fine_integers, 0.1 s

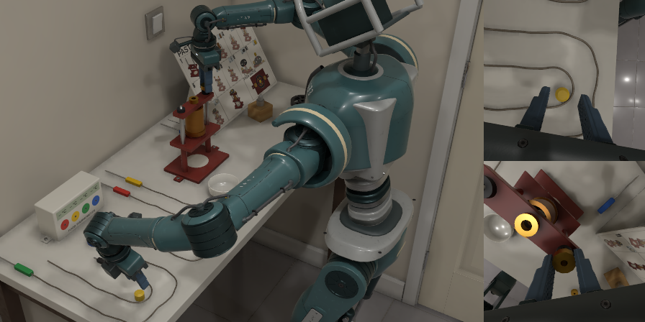R 543 -123 1095, 0 0 -100, 83 -55 0, 27. L 343 469 915, -6 -33 -94, -99 17 0, 40. Base. Camera -448 1280 2021, 43 -70 -57, -85 -52 0
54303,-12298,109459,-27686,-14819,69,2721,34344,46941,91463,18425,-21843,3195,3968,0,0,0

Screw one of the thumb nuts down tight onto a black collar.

54472,-12196,109459,-30371,-7943,62,1720,34388,46983,91415,18420,-21836,3196,3968,4,-2,0
